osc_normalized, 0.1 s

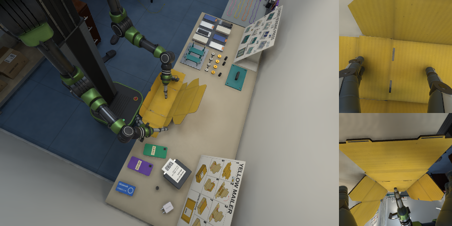R 524 -211 878, 0 70 -72, -100 -3 -3, 126, tips 0 -103 127, 12 102 129, -12 102 129. L 529 77 868, 28 3 -96, 0 -100 -3, 126, tips 0 76 145, 12 -74 147, -12 -75 146. Base. Camera 680 -490 1887, -7 36 -93, 92 39 8

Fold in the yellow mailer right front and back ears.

[0.001, 0.037, -0.008, 0.012, 0.004, -0.002, -1.00, 0.000, 0.000, 0.000, 0.000, 0.000, 0.000, 0.000, 0.000, 0.000, 0.000, 0.000, 0.000, 0.000, 0.000, 0.000, -0.88, 0.000, 0.000, 0.000, 0.000, 0.000, 0.000, 0.000, 0.000, 0.000, 0.000, 0.000, 0.000]
